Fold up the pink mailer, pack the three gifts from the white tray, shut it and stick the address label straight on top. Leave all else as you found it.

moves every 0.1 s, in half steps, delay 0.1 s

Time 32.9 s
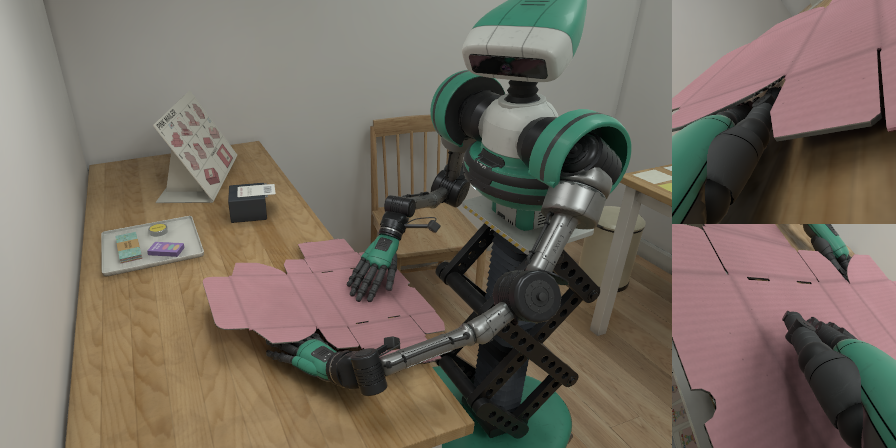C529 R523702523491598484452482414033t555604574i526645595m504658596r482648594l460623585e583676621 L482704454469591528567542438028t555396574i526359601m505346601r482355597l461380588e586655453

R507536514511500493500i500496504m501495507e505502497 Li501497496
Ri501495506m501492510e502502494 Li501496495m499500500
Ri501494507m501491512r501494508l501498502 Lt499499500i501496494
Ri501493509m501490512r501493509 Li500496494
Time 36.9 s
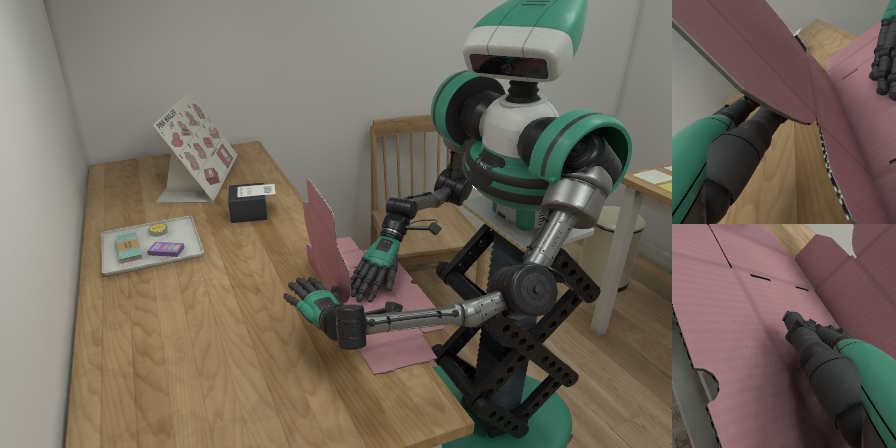C529 R523702524489598482452479415029t555604574i527642599m504654602r482643599l461621588e585676623 L488685468481590538541543420034t561401578i527356597m504347602r482355597l461381590e583651451

R502516507513502490500i500495504r501497503 L505508426
R497504503509504492500i499496503 L540500406
R493494502507506495500i499496502r500497503 L553494403
R492484501503506497500i498497501r500499501 L554494404
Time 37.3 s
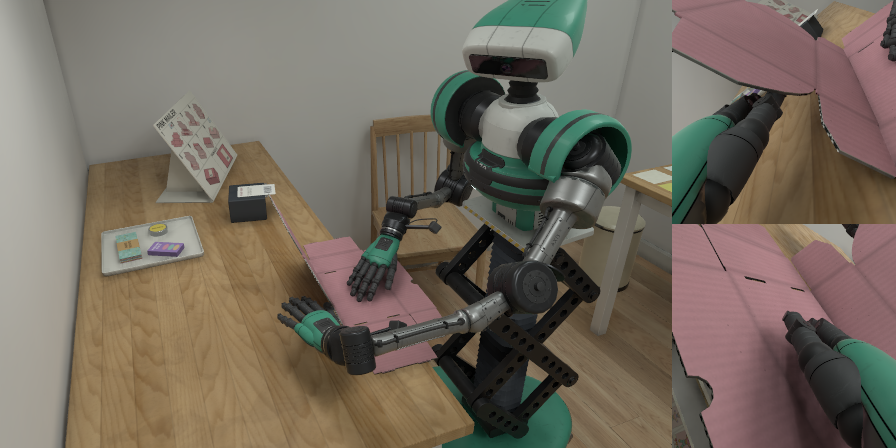C529 R523701524489598482450479416026t555604574i527639601m507650606r484641601l461621588e586676622 L489686452478590536547543422030t555396575i527356597m504347602r482355597l461379588e582648449

R492478501500508500500i500502498m499484512r499503497 L551492405
R498480522497500500500i500504497m498489508r499504496 L554492407497500497500
R511486556494484500500 L559488414495502496500
R522488586492470504500i500502499m497505497 L562482435486502491500e538482464
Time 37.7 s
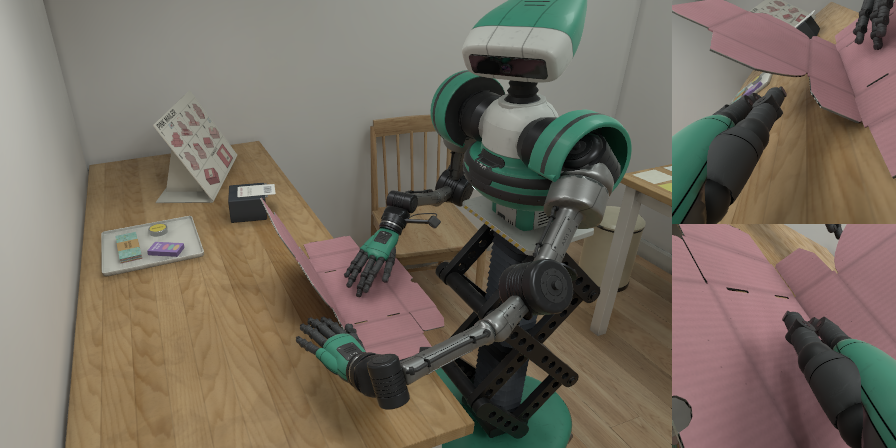C529 R522697526487597479449476418018t555604574i526641599m507634619r483644599l461621588e586676622 L500684433478591536547542422030t556396575i527356597m504347602r482355597l461379588e586644443

R528490597492466504500m498515488r500500499 L560472469478504486500e563496462
R538494592490466502500i500502499m498517486 L558466499469506481500
R550504581489466501500i500501499m499513488e484380622 L557466514466508482500
R560514571489466501500e475368604 L554466514467506483500
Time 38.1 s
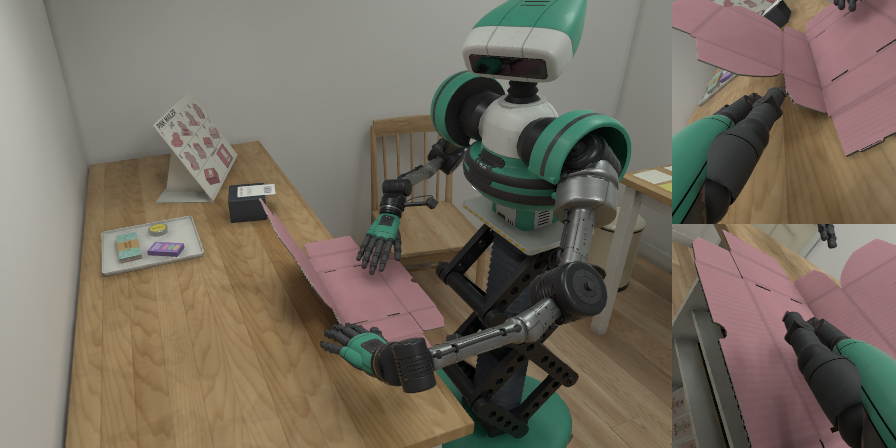C529 R528695544490595471470469410028t555604574i527643597m504650606r483644598l460621588e584660649 L513679427488597520547523415030t556396575i527356597m504347602r482355597l461379588e597642436

R567520564489468501500m500502497e458364585 L551468514470506483500
R557520550492474501500e462394554 L542476512476506485500
R531512529496486499500e481446523 L523486506486504491500
hold
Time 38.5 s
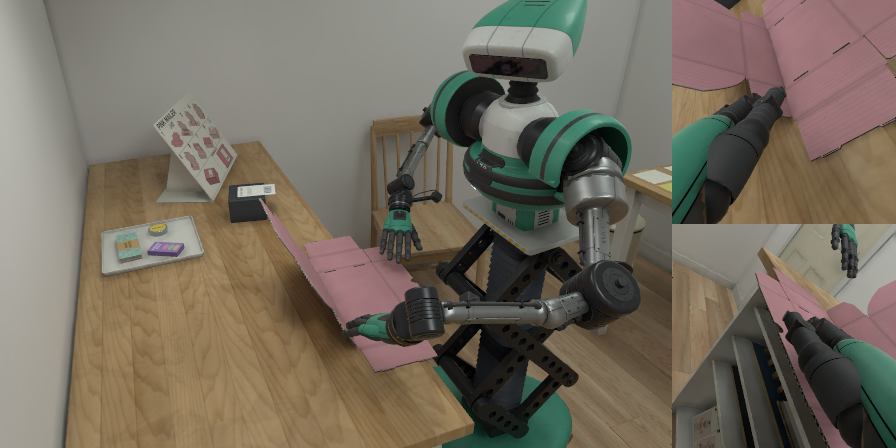C529 R540698555495593463489462408029t555604574i527643597m504653602r483644597l460621588e577635666 L523673429499600501545501411030t556396575i527356597m504347602r482355597l461379588e607639431

hold
hold
L500498500
Lt507504502i500503504m500501501
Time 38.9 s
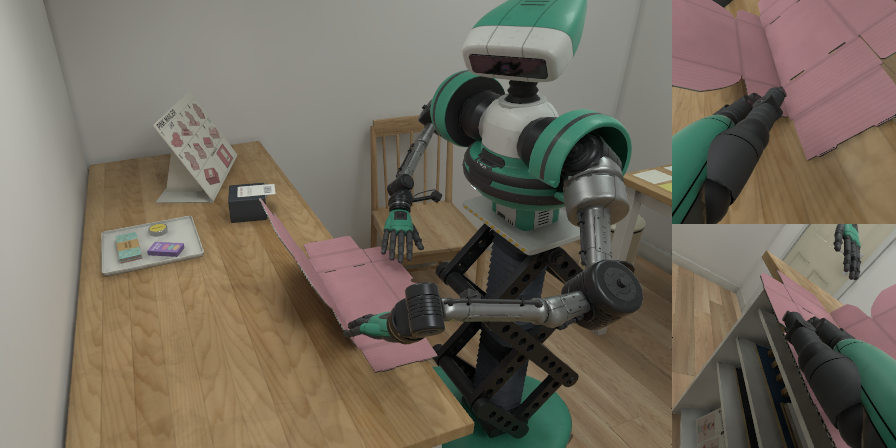C529 R540699556496593463489463408029t555604574i527643597m504654602r483644597l460621587e577634666 L523673429500600500545500411030t556396575i527356597m504347602r482355597l461379588e608639431

Lt521527516i498514513m500510509r501504505
Rl500500499 Lt517556535i496523520m500523517r502511511l502502502
Lt488581544i495530521m500533519r504525519l506507507
Lt443589533i497521513m500534513r504525516l508509509
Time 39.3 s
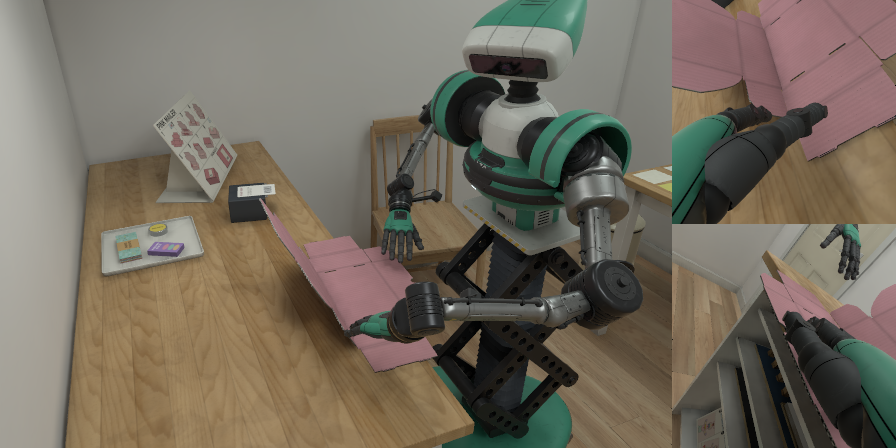C529 R540699556496593463489463408029t555604574i527643597m504654602r483644597l461620588e577633666 L523673429500600500545501411050t577434600i524374614m504364616r484363606l462382591e608639431

Rl499503496 Li498515507m500523506r503524512l508510508
Lt468529501r501515506l505508506
Lt492512497l502505503
Lt494505498m500501500l501502502
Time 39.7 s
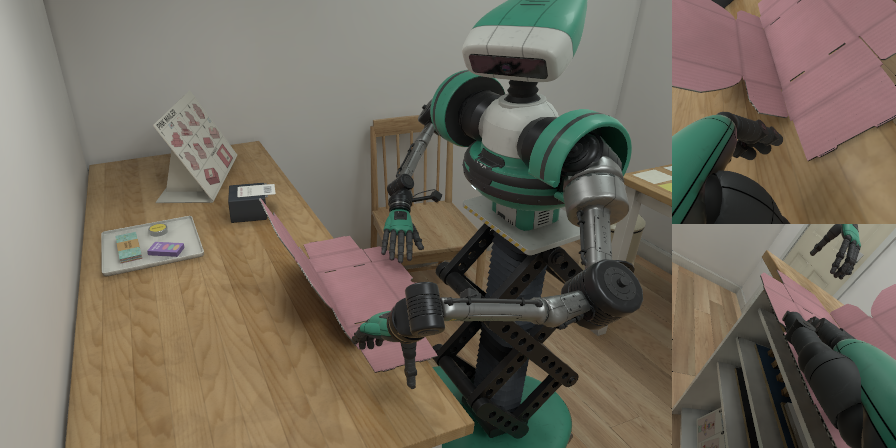C529 R540699556496593463489463408029t555604574i527643597m504654602r483644597l460620588e577633666 L523673429500600500545501411096t521508624i521394624m504393625r487392621l471394601e608639431

Lt494503499 B495500500
B483501501
B468502502
B459502502
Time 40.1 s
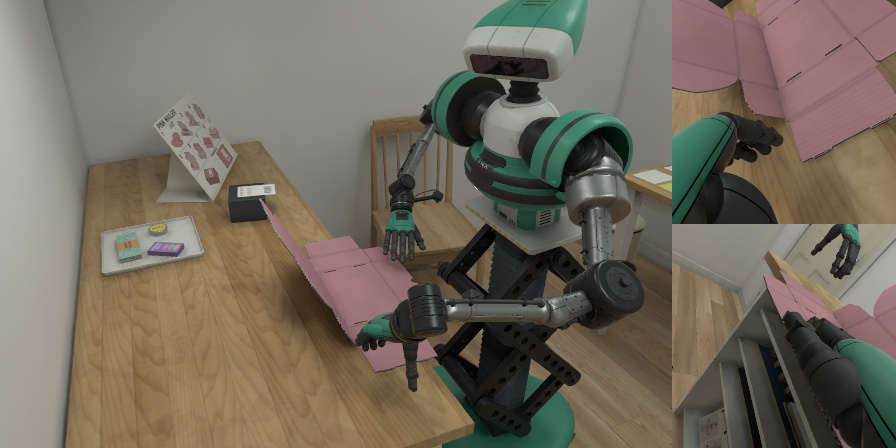C529 R543699556497593463489463408029t555604574i527643597m504654602r483644597l460621588e579634667 L526674430501600501545500411096t515512623i521394624m504393625r487393622l472396602e610639432

B462502502
B475501501
hold
Rl500502497
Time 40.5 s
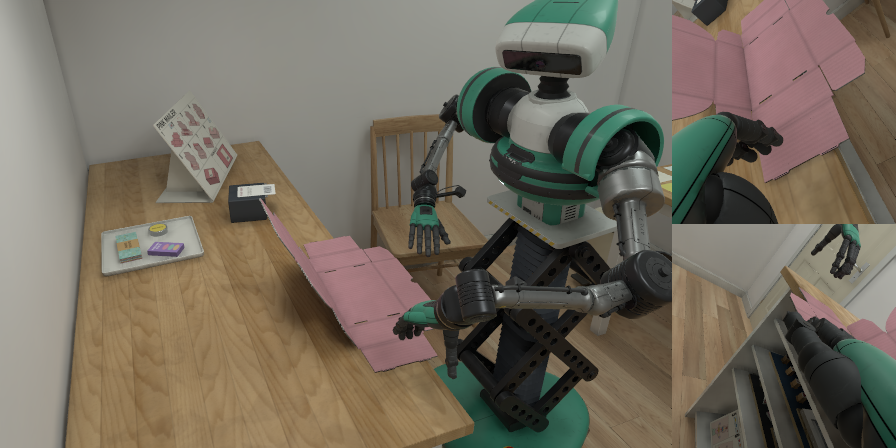C529 R558698561495593462490462408029t555604574i527643597m504654602r483644597l460621588e592633671 L542672435499600500545501411096t515512623i521394624m504393625r487393622l472396602e625639436

hold
hold
hold
hold
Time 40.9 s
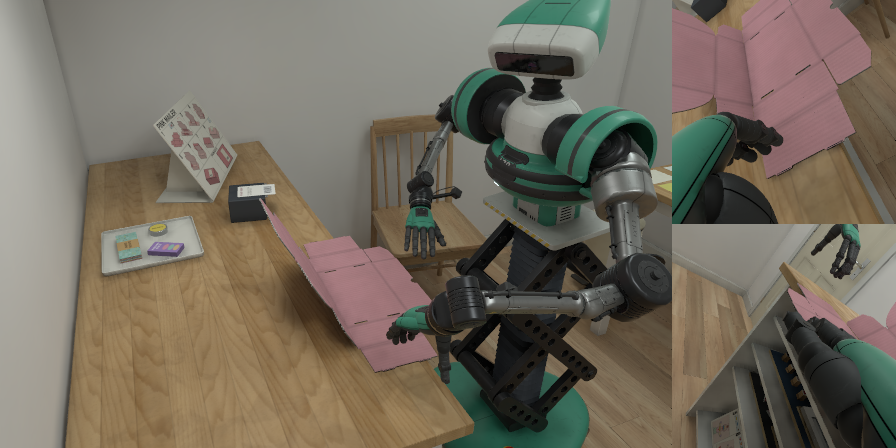C529 R556699560496593463489463408029t555604574i527643597m504654602r483644597l461620588e592634672 L539673434500600501545501411096t515512623i521394624m504393625r487393622l472396602e624639436

hold
hold
hold
hold
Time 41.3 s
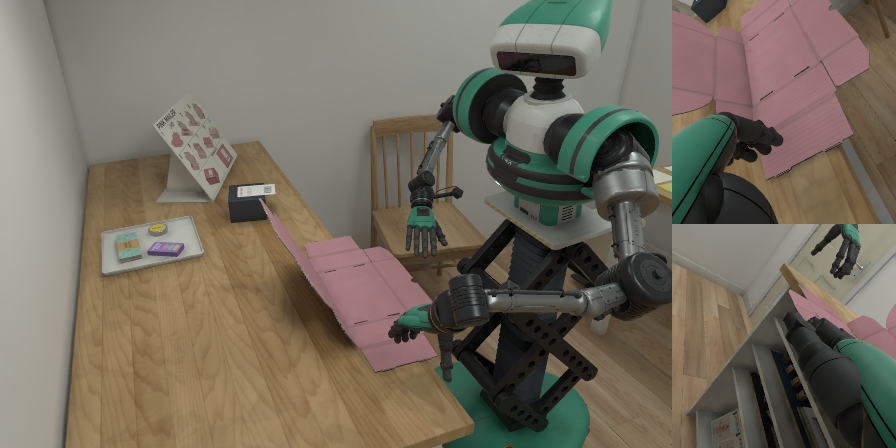C529 R556699561496593463489463408029t555604574i527643597m504654602r483644597l461620588e592634672 L540673434500600501545501411096t515512623i521394624m504393625r487393622l472396602e625639436

L487500541t500497501i500507502m500503501r500503500l500502501
L467502580500502500500t500492501i500510501m500509500r500508500l501506503
L454504605500504500500t500489501m500512500r500511500l501508504
L454502605500504500500t500494501i500504500m500510500r500510500
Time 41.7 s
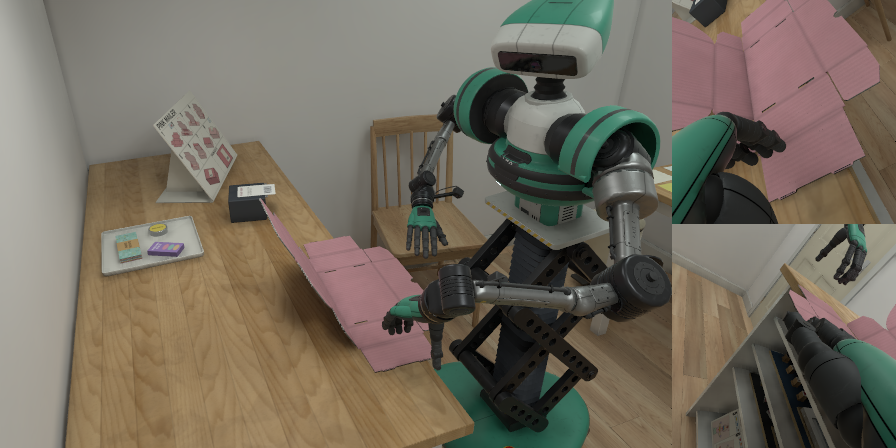C529 R556698561496593463489463408029t555604574i527643597m504654602r483644597l461620588e592634672 L536674444500600500545500410090t515506624i521403625m504400625r487399622l472400604e623640437

L457502605500504500500t500495500i500504500r500504500l500504502
L459502602t500495501i500504501m500501500r500502500l500503501
L458504600499502502500t500481501i500510501m500503500
L458506600499504502500t500499500i500501500m500501500
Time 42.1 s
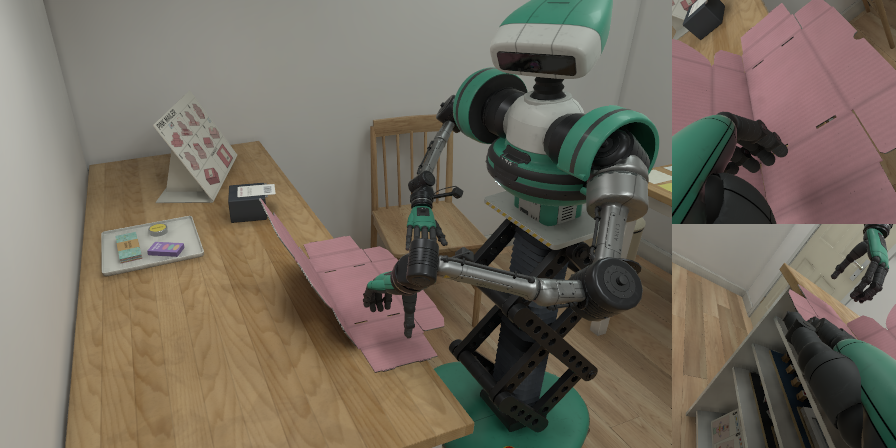C529 R556699561496593463489463408029t555604574i527643597m504654602r483644597l461621588e592634672 L527674465500600500543500410076t515498625i521408626m504407625r487406622l473406607e615645442

L460508597t500490500i500505500m500504500
L464514590502502501500t500508499i500496499m500499500
L471516575m500499500
R503502500 L478518560
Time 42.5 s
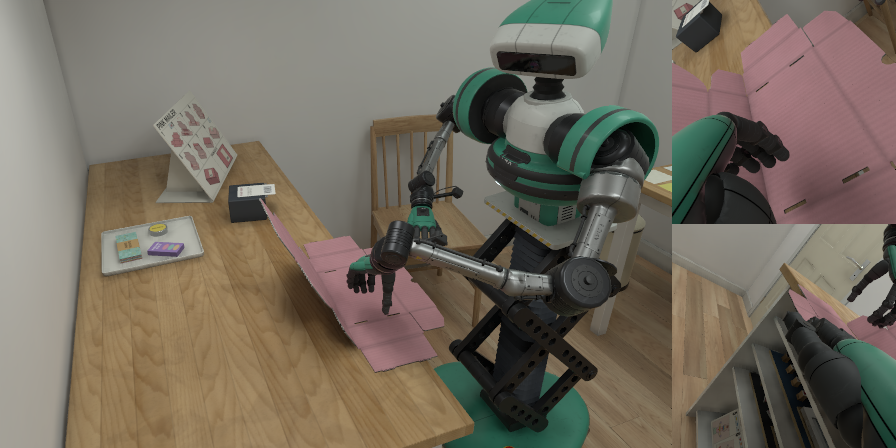C529 R556699561496593463489463408029t555604574i527643597m504654602r483644597l461621588e592633672 L519677484500600500541500409069t515493625i521410626m504409625r487407622l473406607e606648449

R507518498500504500500 L483516548503500503500
R512536495500508500500 L485518545
R512548492 L484516544
R509548489499504502500 L484516544
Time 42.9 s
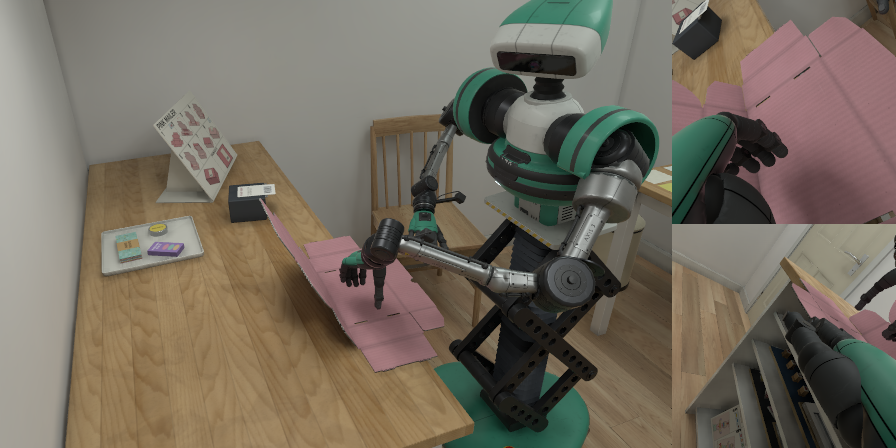C529 R558703560495593463486463408029t555604574i527643597m504654602r483644597l461621588e594636671 L515681494499600501541501409075t515498625i521408625m504408625r487407622l473406607e602650454

R502550488 L484518544
R499546486 L487520541502500501500
R498530490 L491524526
R498510493 L497532510
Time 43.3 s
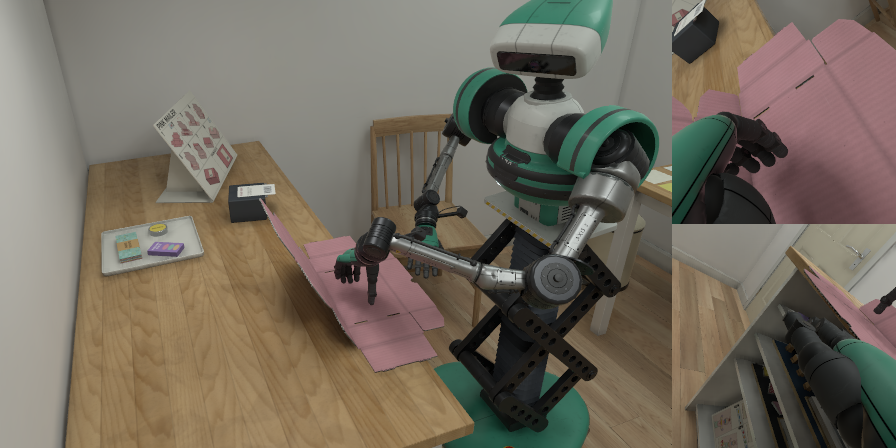C529 R558713557494593463486462409029t555604574i527643597m504654602r483644597l461621588e597644667 L512685502499600502540502409075t515498625i521408625m504408625r487407622l473406607e598652459

R487498484 L500536500
R475494468 L503536500
R465492460502500501500 L500524500
R467490459
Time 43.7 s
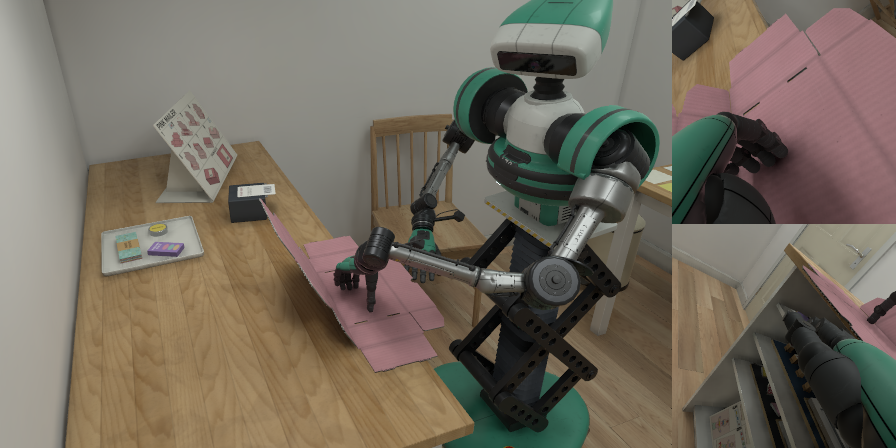C529 R555713553494593463486462409029t555604574i527643597m504654602r483644597l461621588e597649664 L511690503499600502541502409076t515500625i521408625m504408625r487407622l473406607e599654461

R470484464
R476476472
R483462483r500499502 Lt499498500
R488450490l499502497
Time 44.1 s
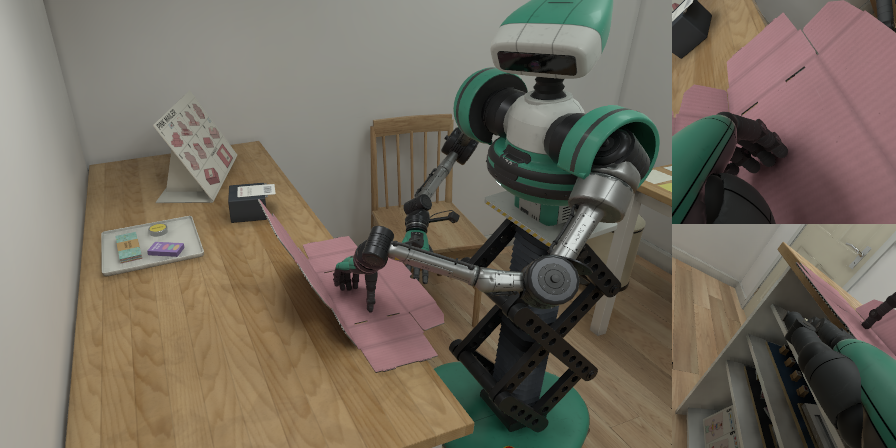C529 R550710547494593463486463408029t555604574i527643597m504654602r483644598l461621588e595656658 L511690503499600500541501409077t515500624i521408625m504408625r487407622l473406607e598653461

R484446491r499500500l499502496
R476448491r499501499l499503495e488506495 Lt500497500
R468452489503500500500l499504494e481510489
R461456488504500501500r500502498l498504493e473514482 Lt500496500
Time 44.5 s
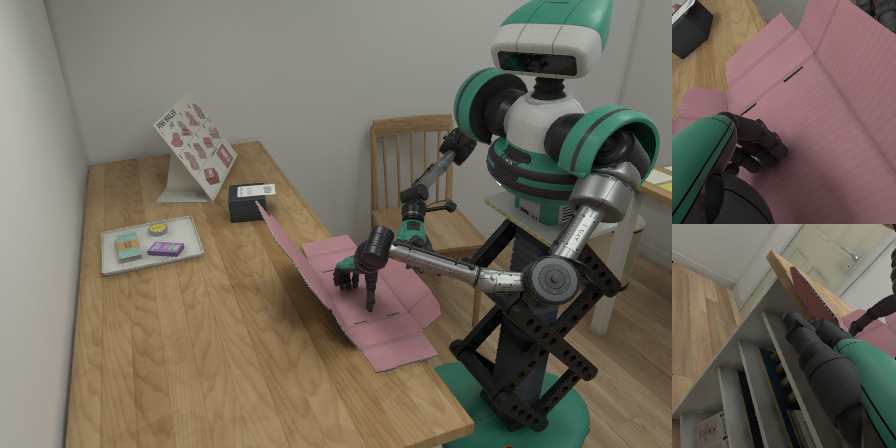C529 R547700546495593463485463408029t555604574i527643597m504654602r482644598l462619590e594656657 L511690503498600501541501409077t515500624i521408625m504408625r487407622l473406607e598653461

R455460485511502499500l498506491
R450466484520504498500l497506490
R449472480525510498500
R448484478527516496500l497505490 Lt506498501
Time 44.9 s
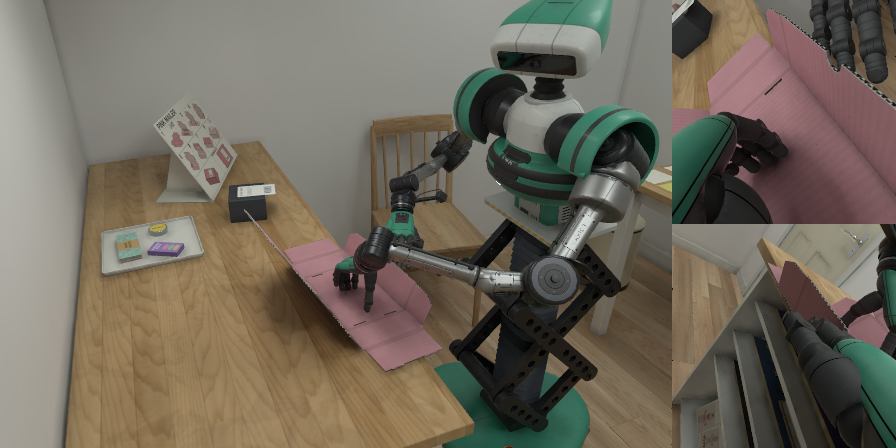C529 R538693543495596473483472405029t555604574i527643597m504654602r483645598l461620588e587660652 L511690503498600501540501409075t510498623i521408625m504407625r487407622l473406607e598653461

R454504477522516495500l497505491 Lt508499502
R460520479515512497500r498500499l498503496 Lt509498502
R473522488r496501499 Lt510497502
R487512494l500500501 Lt512495501
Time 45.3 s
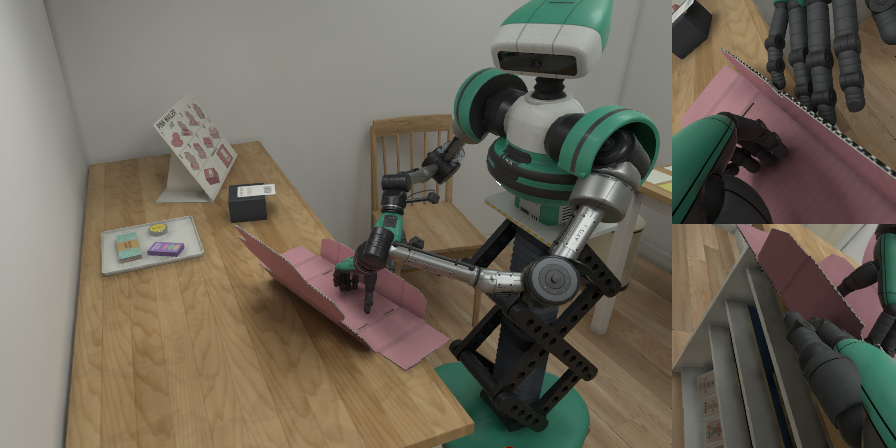C529 R530694540496599486474485405029t555604574i527643597m504654602r486643599l459625579e578666642 L511690503498600500540501408078t509501624i521408625m504408625r487407622l473406607e598653461

R494504498503502500500r494502497l500499503 Lt509496501i500501500
Rr494502497l501498505 Lt505490502i500505501m500502500
Rr493502497 Lt504482501i500509501m500505500
Rr493503496l501498503 Lt504480501
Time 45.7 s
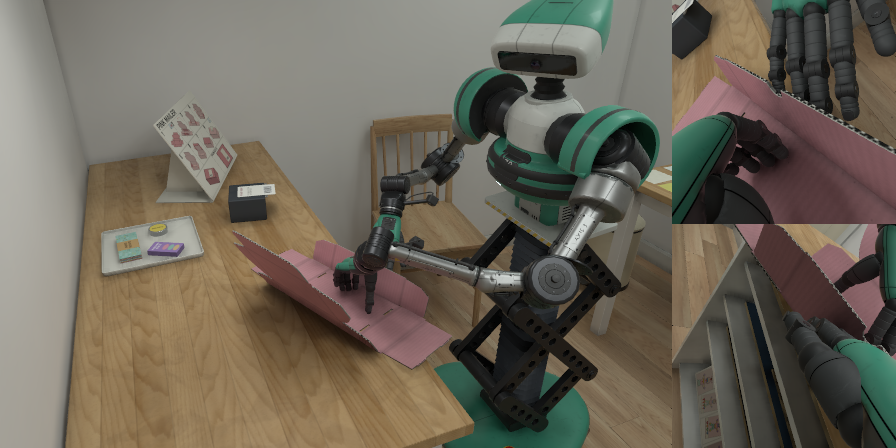C529 R529695540495599486473486405029t555604574i527643597m504653602r484643600l459624583e577666641 L511690503498600500540501408077t511502624i521411626m504409625r487407622l473406607e598653461

Rr494504495l501499502 Li500506500
Lt504485500i500502500m500500499
Rr497505494 Lt504491500i500498500m500498500
Rr498505493 Lt504495500i500496500
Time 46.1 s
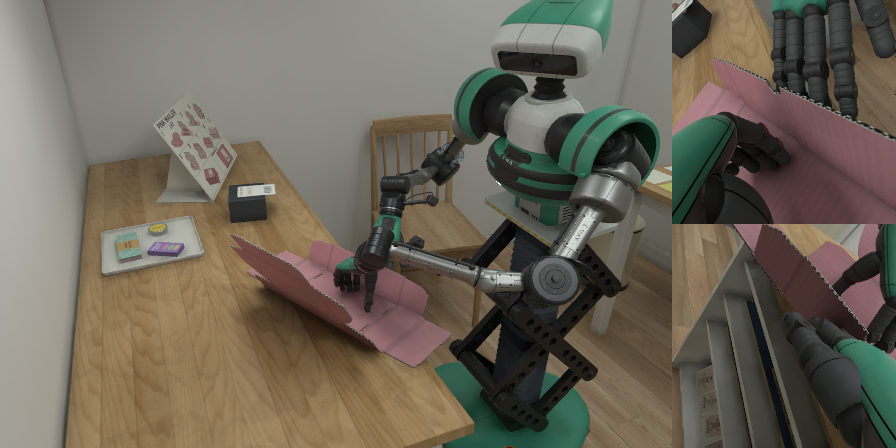C529 R529695540496599487473486405029t555604574i527643597m504653602r480642600l460623585e577666641 L511690502499600500540501409066t511495624i520416626m504412625r487407622l473406607e598653461

Rr499506493 Lt504497501i501495500m500498501
R510504506497498500500r499506492 Lt504499501i501495500m500498500
R531510519492494501500r500507493 Lt504499501i500497500
R552516528486492501500r500506493 Lt505502500i500496500m500498500l500502501
R560518532486492501500r501504496 Lt506502500i500497499
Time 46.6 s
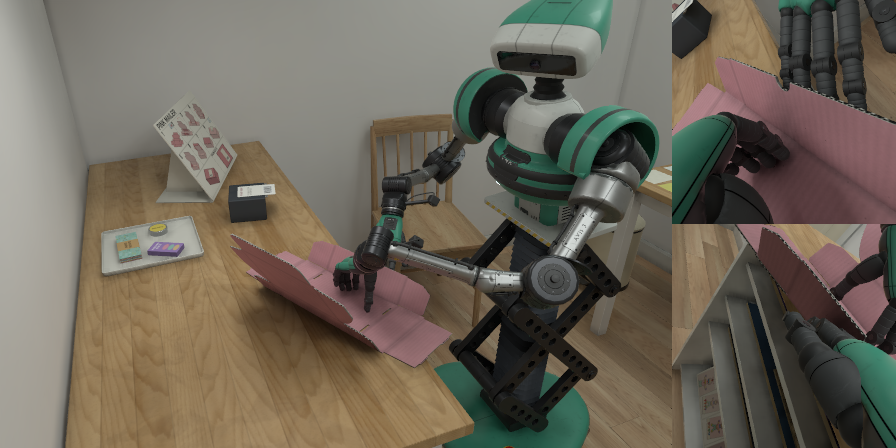C529 R532696541496599485474484405029t555604574i527643597m504653602r480646596l460623585e580665644 L511690503499600500540501409072t511497624i521411626m504409625r487407622l473406607e598653461

R560520532486492501500r502500500 L501500496503494500500
R557520532487492503500r502497504e547456555 L492474488504486498500t507502500
R557520535487492503500r501496505e542450553 L484462482504476501500t506502500m500499500l500499500
R560518535487492503500e533442551 L479470482502468501500t499500500e504492485
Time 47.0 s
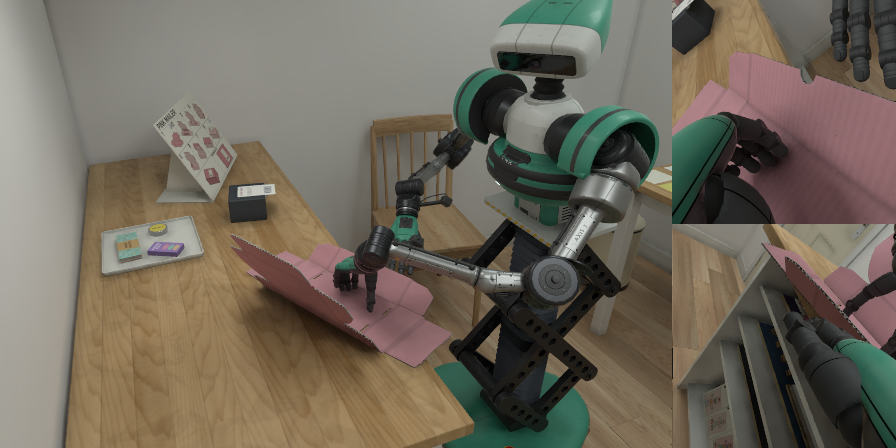C529 R543700548495597475480474406029t555604574i527643597m504653602r482648594l460623585e590657656 L511689502499600501544501410076t516499624i521408625m504408625r487407622l473408608e598653460

R560520535486492501500e519436549 L480492483500462500500l500498499
R558518533486492501500 L477498484500460500500
R545516527489492501500 L476500482502460501500
L477502481502460501500
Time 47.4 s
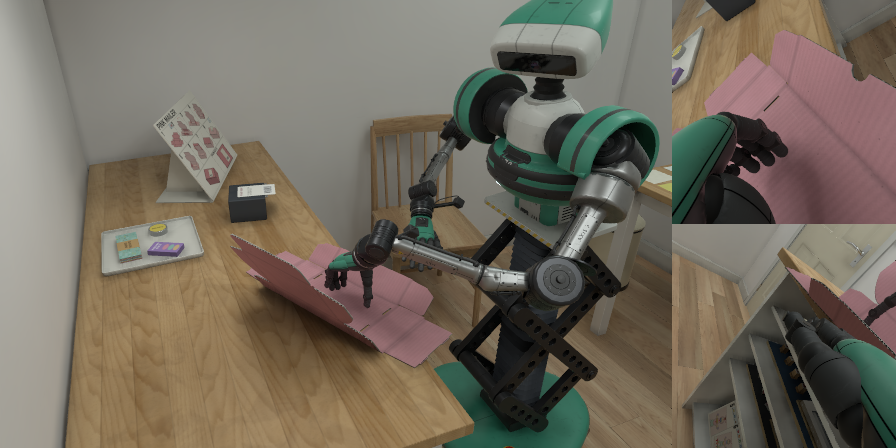C529 R555703554494594465486465408029t555604574i527643597m504653602r482645597l460623585e594645666 L506685498499600501565502424077t516499624i521408625m504407625r487407622l473408608e600652458

R505504504 L483510486500468500500l499497499
L491520492
L498526499
L502530501
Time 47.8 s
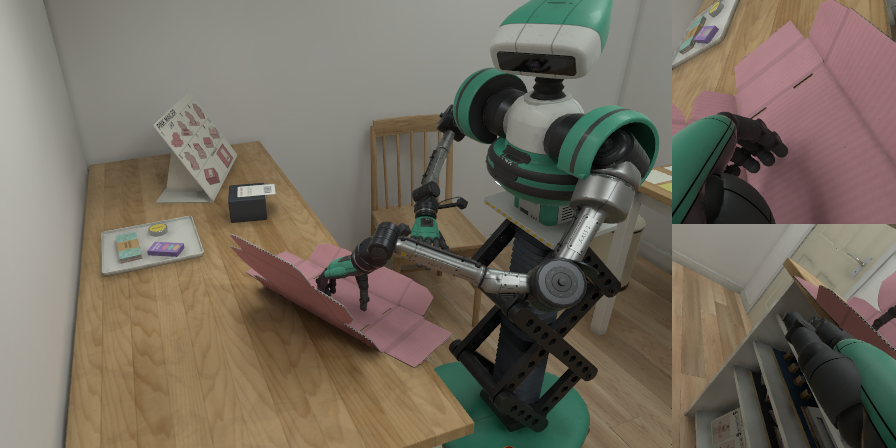C529 R558704556495593463488462408029t555604574i527643597m504653602r482645597l460623585e592640669 L503687496498600501579502439077t516499624i521408625m504407625r487407622l473408608e601654459

L506526502500506500500
L512514505500516500500
L517512504500524500500t500499500
L520512504502526501500
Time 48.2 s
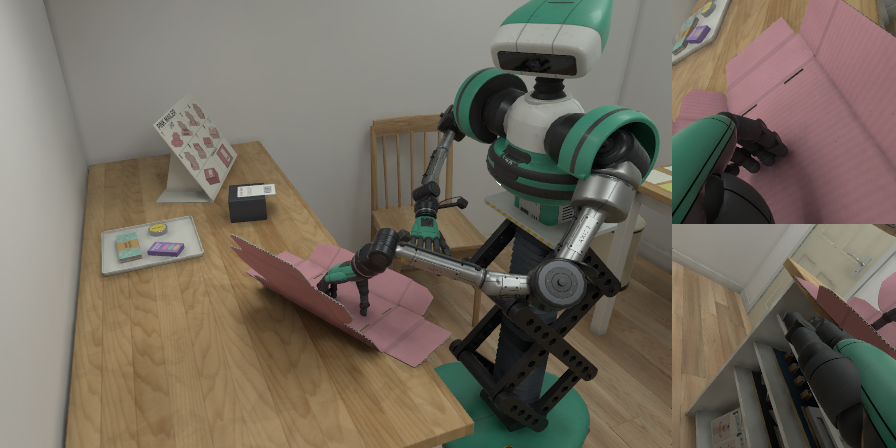C529 R558704556495593463488462408029t555604574i527643597m504653602r482645597l460623585e592640669 L503690496498600501576502435076t514499624i521408625m504407625r487407622l472407608e601654459

L523512504502528501500
L526512503502528501500
L525512505501528498500t504504501
L525512505503528500500t506505501
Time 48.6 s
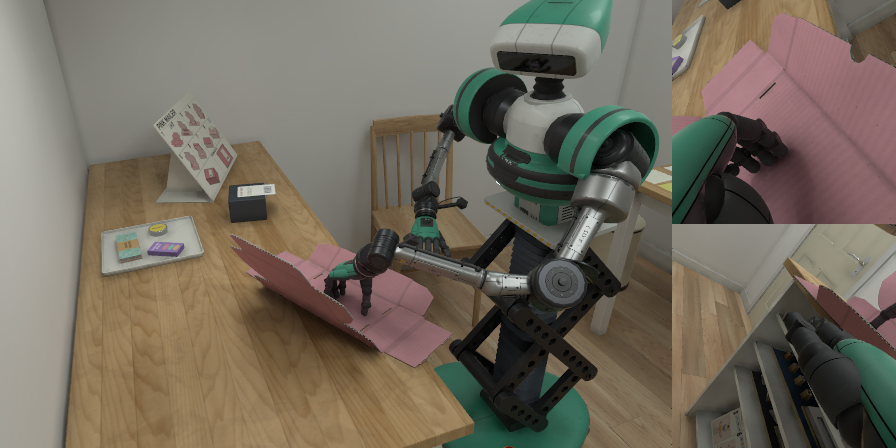C529 R558704556495593463488462408029t555604574i527643597m504653602r482645597l460623585e592640669 L507690498498600500563502422072t511495624i521408625m504407625r487407622l472407608e601654458

L523512506503528500500t507506500
L525514505503526500500t508506500
L520514504501520498500t509505500
L513512500504512498500t510504500
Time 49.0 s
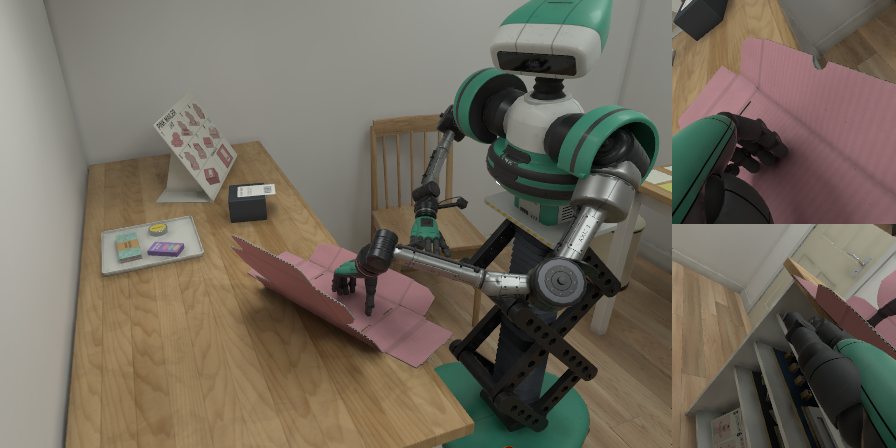C529 R558704556495593463488462408029t555604574i527643597m504653602r482645597l460623585e592640669 L511690499498600500547501412076t511498624i521408625m504407625r487407622l472407608e600653458

L506512500504504498500
L504512498t508501500
Lt508500500
R494496500500502500500 Lm500501500
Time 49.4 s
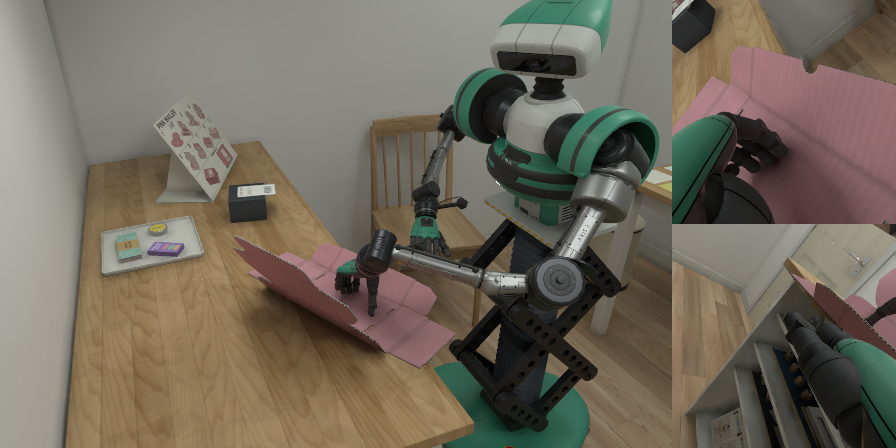C529 R558704556495593463488462408029t555604574i527643597m504653602r482645597l460623585e592640669 L512690500499600501542501409079t514501624i521408625m504407625r487407622l472407608e600653459

R463484510500508500500 Lt508499500m500501500
R428470520500514500500
R404464527500518500500e475478508 Lt508498501
R400462529502518501500e481484505
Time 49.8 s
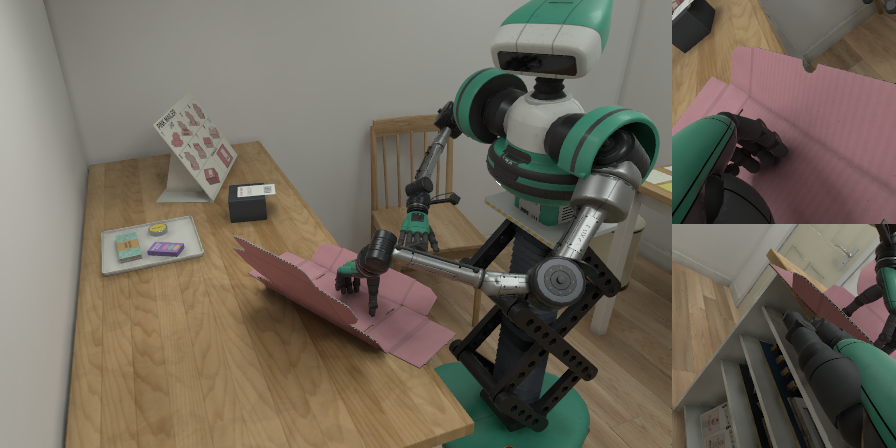C529 R549700559493593463482462409029t555604574i527643597m504653602r482645597l460623585e590638669 L512690499499600501542501409078t515501624i521408625m504407625r487407622l472407608e600653458

R400462529502518501500 Lt507497501
R402462527503518500500
R401464519504520498500 Lt507497501
R397466510508520496500 Lt507496501
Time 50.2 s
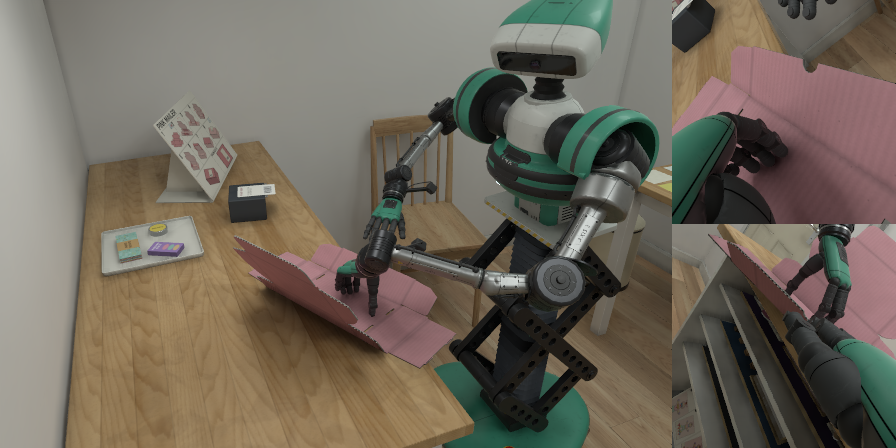C529 R528692564488593465470463412029t555604574i527643597m504653602r482645597l460623585e585635670 L512690499499600501542501409078t515501624i521408625m504408625r487407622l472407608e600653458

R396468496515520494500e448534469
R396470483521518491500e436554452 L504510498
R395472472523520491500 L505496494506498502500t506496500
R395474469525520489500 L507480485510498503500t506496500
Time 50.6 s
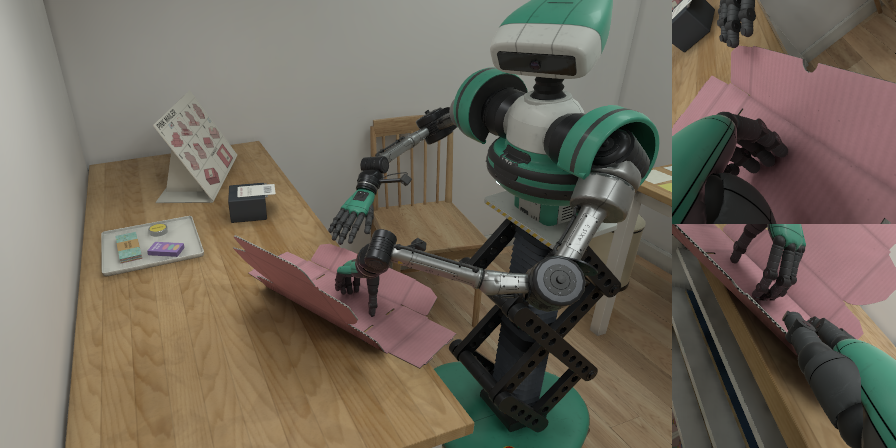C529 R508686564490597476457474413029t555604574i527643597m504654602r482645597l460623585e575641664 L512690499499600500542501409077t516500625i521408625m504408625r487407622l472407608e600653458

R395474467526520488500 L506472468518496507500t503497500
R396474465526520488500 L506476455522496511500t496501500
R403476460526522485500 L504496464519498508500t494502500
R412480455526522485500 L503512484
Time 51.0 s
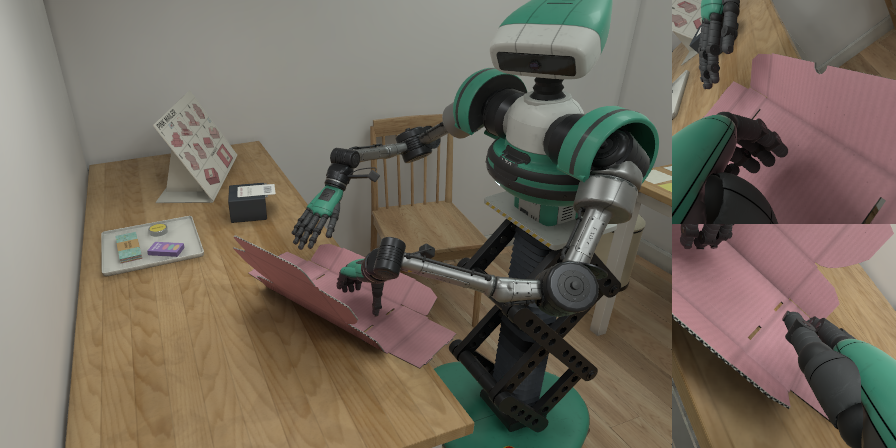C529 R487681558498600495443494418029t555604574i527643597m504654602r482645597l460623585e557650646 L513686493493599512544514411074t519497625i521408625m504408625r487407622l472407608e604653455

R423484451525522482500 L500522500
R430490449524522481500 L500522503
R437492447524522481500 L500514500
R440494447523522482500 L501514498
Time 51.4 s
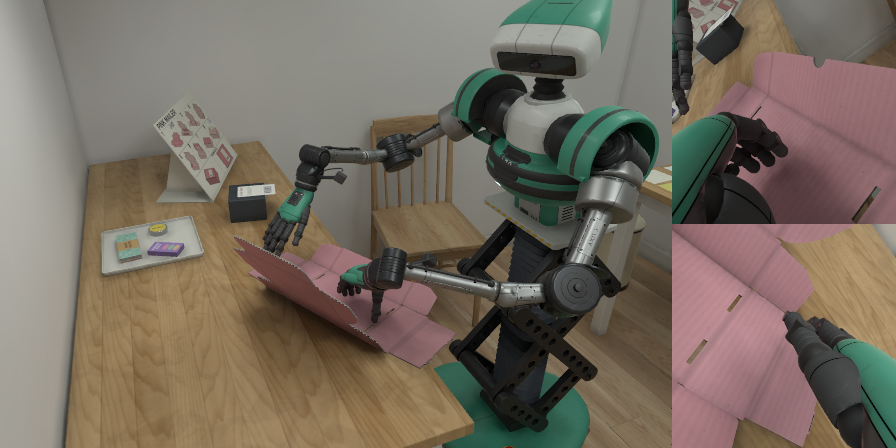C529 R473678549513599510432517429029t555604574i527643597m504654602r482645597l460623585e540648623 L513688493493599514544516411076t516499625i521408625m504408625r487407622l472407608e606655455

R443494447521522481500
R445496451520522483500
R463508464515516489500
R484522482 Lt499500500
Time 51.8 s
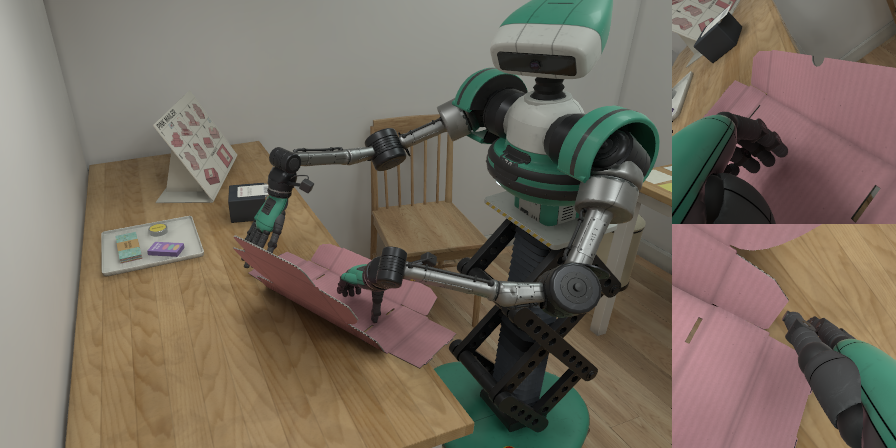C529 R462676539529593521426536444029t555604574i527643597m504654602r482645597l460623585e531636598 L513688493493599513544515411076t516499625i521408625m504408625r487407622l472407608e606654455

R498536499
R500538503500498500500
R502538501 Lt498500499
R503536500
